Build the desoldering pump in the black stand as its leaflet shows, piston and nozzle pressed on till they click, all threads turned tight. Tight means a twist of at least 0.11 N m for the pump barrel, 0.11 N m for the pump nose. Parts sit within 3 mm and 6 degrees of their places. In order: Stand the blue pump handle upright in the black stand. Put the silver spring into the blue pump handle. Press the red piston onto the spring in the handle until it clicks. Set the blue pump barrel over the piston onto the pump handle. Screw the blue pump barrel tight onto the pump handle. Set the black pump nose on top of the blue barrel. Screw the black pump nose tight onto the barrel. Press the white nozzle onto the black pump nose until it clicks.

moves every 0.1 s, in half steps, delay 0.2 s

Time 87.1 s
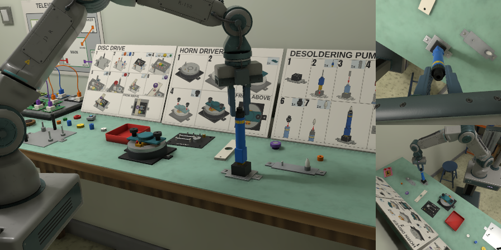C519 R526587522499600500600501495024e443505522

R501500499500614497500
R501500499499614499500
R501500499499608499500
R501500499499580499500
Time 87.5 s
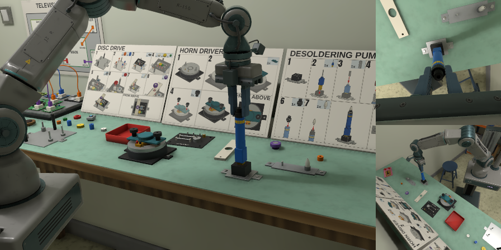C519 R526587522499600501553501416024e442508528

R500500497499548499500
R500500497499522499500
hold
R500500500500502500500
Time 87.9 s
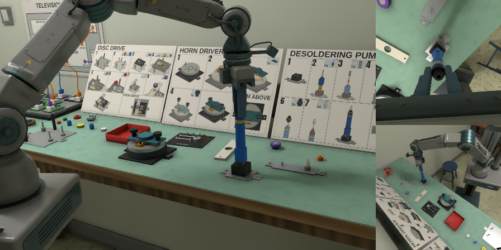C519 R527587522500600500516500401024e441510531

hold
hold
R500500500500492500500
R501500499500484500500
R500500497500482500500
